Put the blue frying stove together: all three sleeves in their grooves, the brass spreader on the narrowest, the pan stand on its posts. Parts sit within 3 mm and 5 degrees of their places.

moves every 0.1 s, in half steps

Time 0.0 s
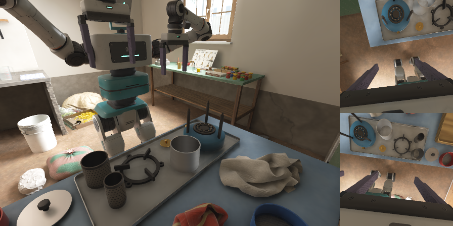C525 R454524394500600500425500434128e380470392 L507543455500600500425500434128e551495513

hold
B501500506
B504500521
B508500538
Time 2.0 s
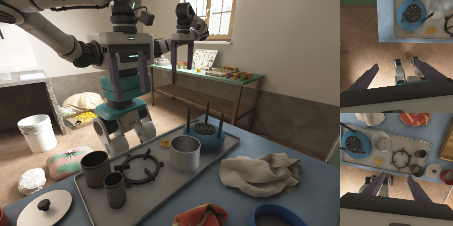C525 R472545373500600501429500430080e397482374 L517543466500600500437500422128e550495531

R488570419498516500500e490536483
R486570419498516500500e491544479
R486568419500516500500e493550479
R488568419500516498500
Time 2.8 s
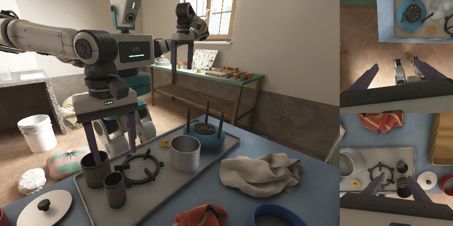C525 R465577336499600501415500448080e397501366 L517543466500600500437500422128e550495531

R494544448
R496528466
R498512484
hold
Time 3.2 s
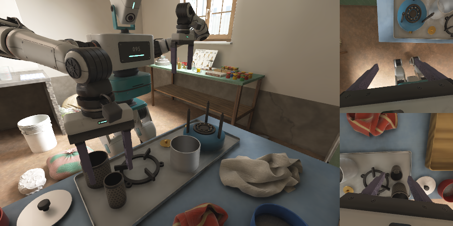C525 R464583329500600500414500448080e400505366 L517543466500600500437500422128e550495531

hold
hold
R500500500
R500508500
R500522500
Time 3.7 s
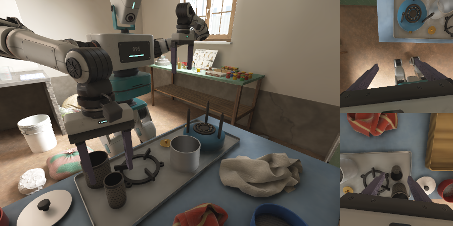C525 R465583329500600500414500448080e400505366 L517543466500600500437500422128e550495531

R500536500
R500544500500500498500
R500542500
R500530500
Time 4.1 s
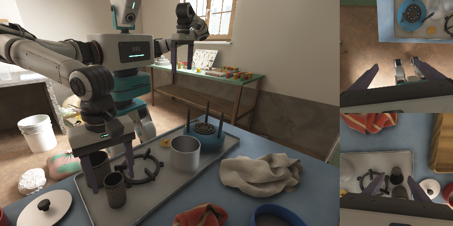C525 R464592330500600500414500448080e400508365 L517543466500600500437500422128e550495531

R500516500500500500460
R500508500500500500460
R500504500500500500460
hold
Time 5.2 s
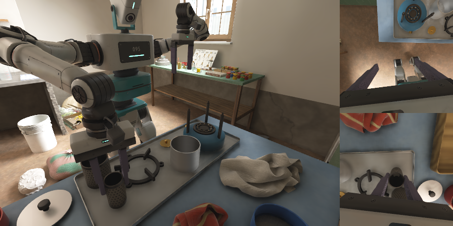C525 R464594329500600500414500449049e400509365 L517543466500600500437500422128e550495531

R500482500
R502464504
R516450518
R532444534e515468506
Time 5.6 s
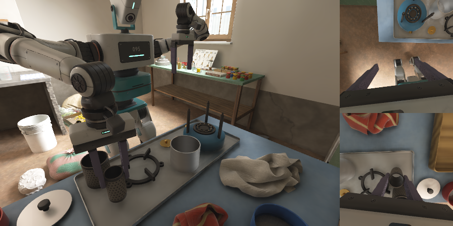C525 R466588331501600500414500449049e400507365 L517543466500600500437500422128e550495531

R550442549
R559442559
R564446567
R564450567
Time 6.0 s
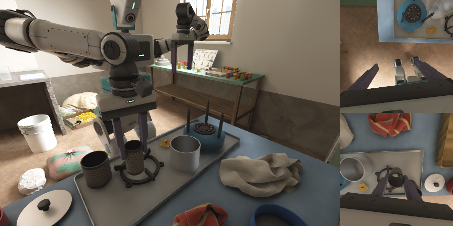C525 R478575343500600500414500449049e407500367 L517543466500600500437500422128e550495531

R566454569
R566456569e554470518
R566456569e557472522
R568458568e559474525
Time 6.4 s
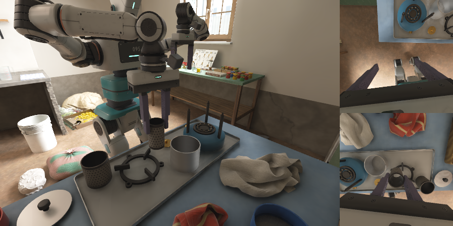C525 R493565359500600500414500448049e419494371 L517543466500600500437500422128e550495531

R568460568500498500500e560478529
R569460570e562480533
R569464570e565482539
R571464572e563486543
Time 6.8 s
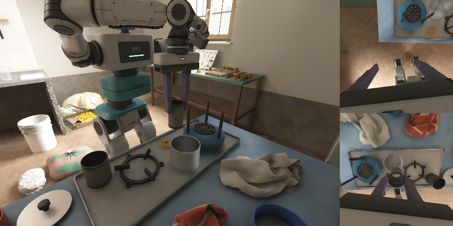C525 R508556374500600500415499448049e434489378 L517543466500600500437500422128e550495531

R571468572e566490547
R571472572e569492554
R571478572e570498560
R573486574502498498500e568506565
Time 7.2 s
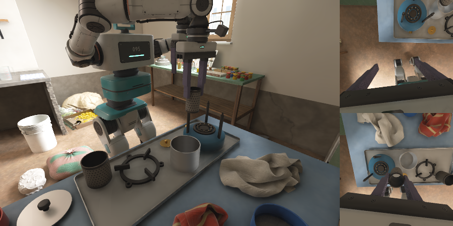C525 R522550388500600500415499448049e450488390 L517543466500600500437500422128e550495531

R571496570
R562504563
R546506547
R530506529
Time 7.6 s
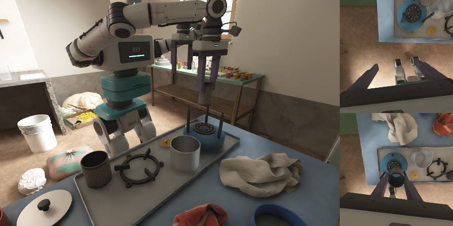C525 R537550403500600501415500447049e463491404 L517543466500600500437500422128e550495531

R514504513
hold
hold
R500516500
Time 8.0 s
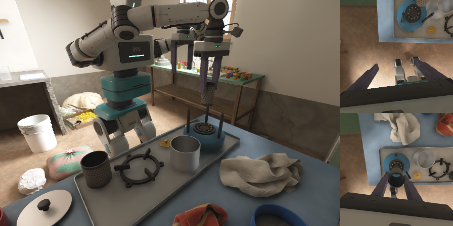C525 R539551405500600500415501447049e464492406 L517543466500600500437500422128e550495531

R500536500498500500500
R500556498
R500568498
R500576498500502500500
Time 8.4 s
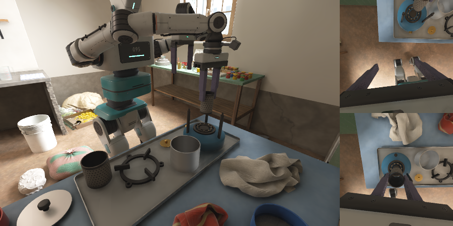C525 R539560405500600499415500447049e464496403 L517543466500600500437500422128e550495531

R500576500
R500562500
R500546500
R500532500
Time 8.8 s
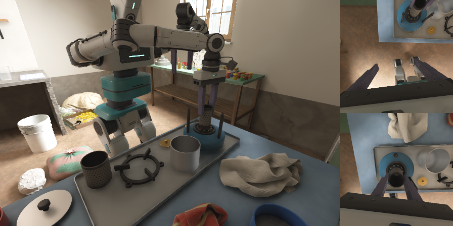C525 R539575405500600500415500448049e465502401 L517543466500600500437500422128e550495531

R500522500
R500516500
R500514500
R500510500
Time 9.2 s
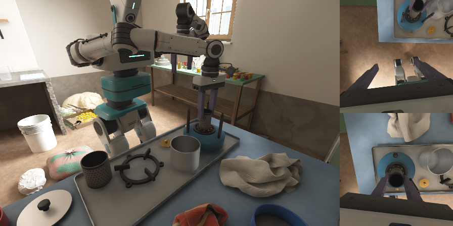C525 R539580405500600499415500448049e465504400 L517543466500600500437500422128e550495531

hold
hold
R500502502500500500517
hold
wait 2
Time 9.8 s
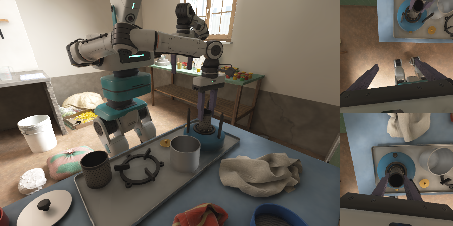C525 R539581405500600500415500448056e465505400 L517543466500600500437500422128e550495531

hold
hold
R500490500
R500474500
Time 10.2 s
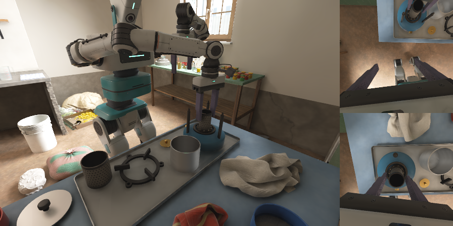C525 R539580405500600500415500448066e465504400 L517543466500600500437500422128e550495531

R500452498
R498432496e495462509
R485430490
R463442480
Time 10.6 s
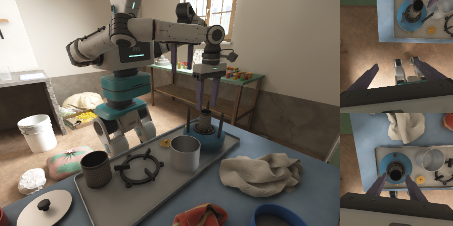C525 R538567404501600499415500448066e463497400 L517543466500600500437500422128e550495531

R441464465
R424484453
R413498448
R409506446
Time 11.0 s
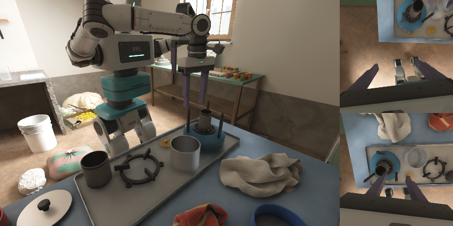C525 R525562397501600499415500448066e447490387 L517543466500600500437500422128e550495531

R409512448e415488448
R411514448
R411516448
R411518446
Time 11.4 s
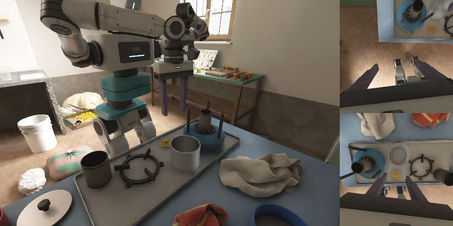C525 R502565384501600499415501448066e428489375 L517543466500600500437500422128e550495531

R411518446500500502540
R411518448500500502540e417510476
R413520448500500502540
R413522448500502502540
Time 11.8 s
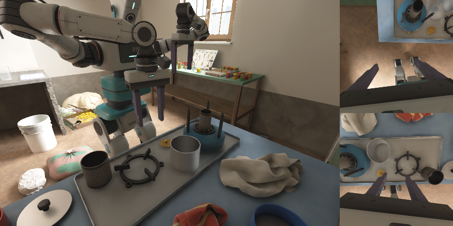C525 R483570372501600500415501448066e408493369 L517543466500600500437500422128e550495531

R411524448500502502540
R413522448500500502540
R413524448500500502540e422524501
R413526448500500502522e422536503
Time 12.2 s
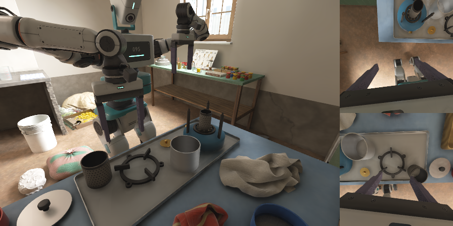C525 R463575360501600500414501448106e389499368 L517543466500600500437500422128e550495531

R416526450e426550505
R422526453
R437524463
R459520475
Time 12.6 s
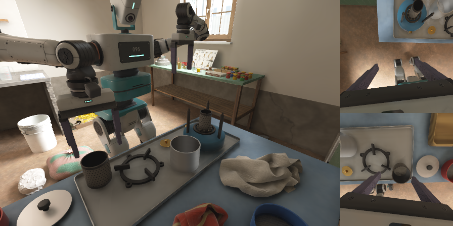C525 R448580351501600501414501448108e374509370 L517543466500600500437500422128e550495531

R478516486
R491508495
hold
hold
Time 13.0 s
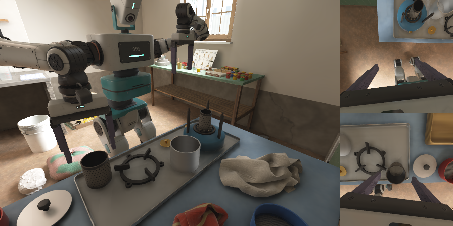C525 R444583349500600500414500448108e372510370 L517543466500600500437500422128e550495531

hold
hold
hold
R502514500
R502530500
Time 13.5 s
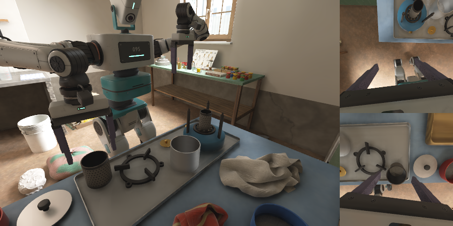C525 R444584349500600500414500448108e372510370 L517543466500600500437500422128e550495531

R500542498
R498544500498500500500
R500536500
R500524500500500498460
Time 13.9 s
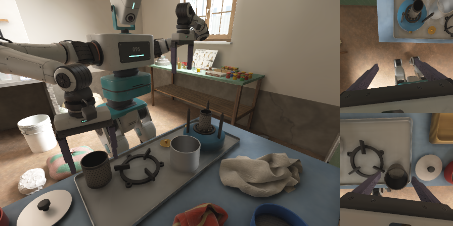C525 R444593349499600500414499448108e373512370 L517543466500600500437500422128e550495531

R500512500500500498460
R500506500500500500460
hold
hold
